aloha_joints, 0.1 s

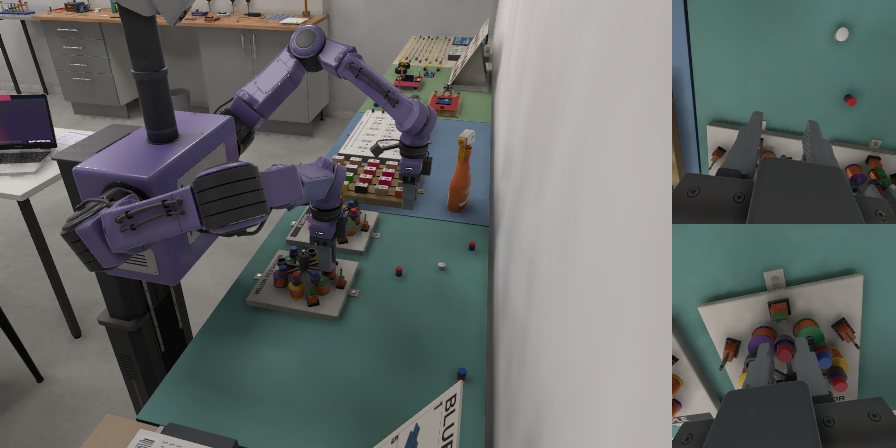R joints 116 9 68 106 -45 -80 110, 378 49 81, 0 0 -100, 0 -100 0, 25. L joints 143 34 28 96 -25 -79 51, 529 266 146, 0 0 -100, 0 -100 0, 44. Torso joints 786. Base. Camera 638 -798 732, -23 82 -53, 96 27 -1
[2.489, 0.597, 0.485, 1.671, -0.441, -1.377, 0.890, 0.47, 2.033, 0.154, 1.186, 1.844, -0.787, -1.391, 1.922, 0.27, 0.786, 0.000, 0.000, 0.000]

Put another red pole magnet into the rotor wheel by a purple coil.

[2.489, 0.596, 0.486, 1.670, -0.440, -1.378, 0.891, 0.47, 2.065, 0.197, 1.215, 1.826, -0.726, -1.463, 1.895, 0.27, 0.785, 0.000, 0.000, 0.000]
